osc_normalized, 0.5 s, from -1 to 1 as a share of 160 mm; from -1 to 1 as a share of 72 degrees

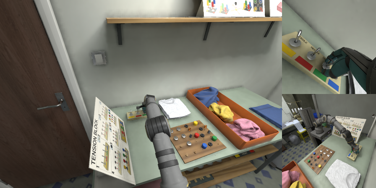R 698 -81 845, 0 0 -100, 99 -12 0, 21, tips 12 22 104, 20 56 105, 5 56 105. Base. Camera 26 135 1482, 80 -22 -56, -27 -96 0

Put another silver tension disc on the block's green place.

[0.000, -0.001, -0.011, 0.000, 0.000, 0.007, 0.85, -0.005, -0.026, 0.007, 0.003, 0.018, 0.002, 0.000, 0.018, 0.005, 0.000, 0.000, 0.000]
